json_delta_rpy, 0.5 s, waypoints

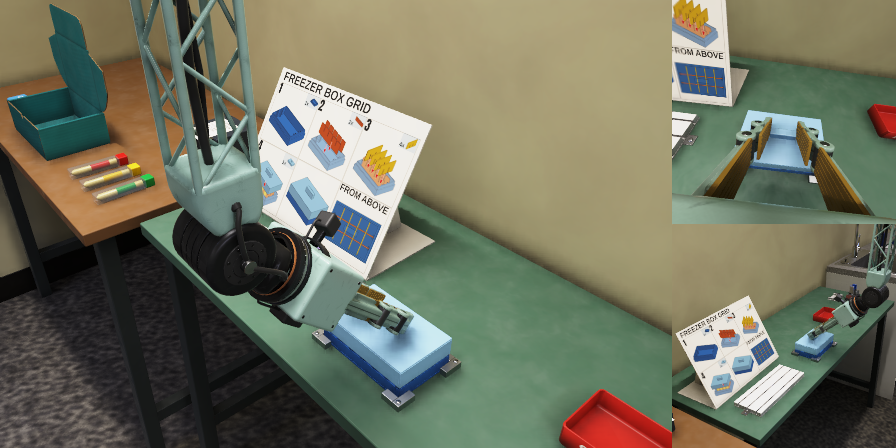R 794 240 90, 74 0 -68, 0 -100 0, 49. Base. Camera 295 -253 688, 54 65 -54, 77 -64 0

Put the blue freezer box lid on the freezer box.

{"arm": {"position": {"x": 0.0, "y": 0.0, "z": -4.0}, "rotation": {"roll": 0.0, "pitch": -0.1, "yaw": 0.5}, "grip": 0.43}, "base": {"forward": -0.1, "left": 0.0, "turn_left": 0.0}}
